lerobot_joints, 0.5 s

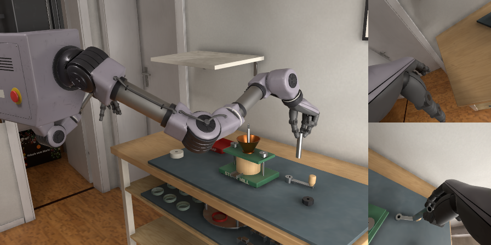R joints 25 53 81 40 -74 17, 536 -649 212, 0 1 -100, 91 -42 0, 10, tips 15 34 124, 22 59 126, 5 58 125, -12 43 56, -28 40 51. L joints 21 2 108 2 -92 1, 555 282 150, 0 0 -100, -100 0 0, 96, tips 15 12 123, 26 -105 124, 5 -106 125, -16 -106 122, -40 -102 103. Torso joints 524. Base. Camera -636 -1012 641, 77 55 -30, 57 -82 -5
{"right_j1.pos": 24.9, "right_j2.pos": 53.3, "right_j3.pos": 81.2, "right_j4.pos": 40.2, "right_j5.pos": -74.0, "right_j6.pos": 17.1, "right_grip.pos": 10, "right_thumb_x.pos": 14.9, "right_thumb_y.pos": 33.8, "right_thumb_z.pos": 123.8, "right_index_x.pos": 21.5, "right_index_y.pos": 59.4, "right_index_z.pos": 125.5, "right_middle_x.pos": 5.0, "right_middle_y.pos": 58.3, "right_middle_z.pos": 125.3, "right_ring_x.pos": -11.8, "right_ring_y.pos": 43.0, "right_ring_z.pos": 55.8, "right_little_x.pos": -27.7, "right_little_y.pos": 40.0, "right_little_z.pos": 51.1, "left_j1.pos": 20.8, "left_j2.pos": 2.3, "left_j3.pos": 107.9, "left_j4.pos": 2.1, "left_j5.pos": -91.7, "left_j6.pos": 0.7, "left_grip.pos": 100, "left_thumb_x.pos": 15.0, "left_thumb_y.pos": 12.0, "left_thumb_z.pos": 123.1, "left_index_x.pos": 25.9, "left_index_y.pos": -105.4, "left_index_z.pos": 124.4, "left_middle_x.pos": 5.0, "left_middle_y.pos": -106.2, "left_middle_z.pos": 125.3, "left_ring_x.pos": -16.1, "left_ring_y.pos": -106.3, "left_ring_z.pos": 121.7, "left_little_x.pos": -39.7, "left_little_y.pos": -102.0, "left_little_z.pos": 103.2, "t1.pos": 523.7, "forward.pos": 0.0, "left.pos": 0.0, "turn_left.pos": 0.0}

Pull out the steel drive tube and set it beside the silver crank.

{"right_j1.pos": 35.7, "right_j2.pos": 46.8, "right_j3.pos": 53.4, "right_j4.pos": 29.1, "right_j5.pos": -61.5, "right_j6.pos": 13.2, "right_grip.pos": 0, "right_thumb_x.pos": 16.9, "right_thumb_y.pos": 46.0, "right_thumb_z.pos": 119.9, "right_index_x.pos": 21.0, "right_index_y.pos": 52.7, "right_index_z.pos": 123.3, "right_middle_x.pos": 5.0, "right_middle_y.pos": 53.1, "right_middle_z.pos": 123.1, "right_ring_x.pos": -11.6, "right_ring_y.pos": 42.7, "right_ring_z.pos": 56.0, "right_little_x.pos": -27.4, "right_little_y.pos": 39.9, "right_little_z.pos": 51.4, "left_j1.pos": 20.8, "left_j2.pos": 2.3, "left_j3.pos": 107.9, "left_j4.pos": 2.2, "left_j5.pos": -91.7, "left_j6.pos": 0.7, "left_grip.pos": 100, "left_thumb_x.pos": 15.0, "left_thumb_y.pos": 11.9, "left_thumb_z.pos": 123.1, "left_index_x.pos": 25.9, "left_index_y.pos": -105.4, "left_index_z.pos": 124.4, "left_middle_x.pos": 5.0, "left_middle_y.pos": -106.2, "left_middle_z.pos": 125.3, "left_ring_x.pos": -16.1, "left_ring_y.pos": -106.3, "left_ring_z.pos": 121.7, "left_little_x.pos": -39.7, "left_little_y.pos": -102.0, "left_little_z.pos": 103.2, "t1.pos": 523.7, "forward.pos": 0.0, "left.pos": 0.0, "turn_left.pos": 0.0}
